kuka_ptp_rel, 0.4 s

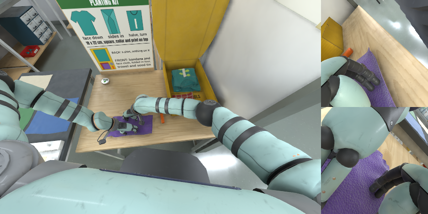R joints 67 -4 -85 59 85 -42 -5, 350 222 795, 0 -1 -100, 0 100 -1, 40, tips 13 13 104, 17 66 105, 3 66 105. L joints 71 70 -126 123 -21 -15 85, 271 209 796, 0 -1 -100, -31 95 -1, 40, tips 12 -13 104, 17 -66 105, 3 -66 105. Torso joints 299. Base. Head 7 55. Camera 99 11 1411, 50 6 -86, 12 -99 -1

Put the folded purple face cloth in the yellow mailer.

R: PTP_REL {A1 -0.07, A2 -0.08, A3 -0.08, A4 -0.23, A5 0.10, A6 0.14, A7 -0.25}
R: GRIP(40.7)
L: PTP_REL {A1 -0.57, A2 -0.04, A3 0.34, A4 -0.33, A5 -0.30, A6 0.13, A7 -0.04}
L: GRIP(39.7)
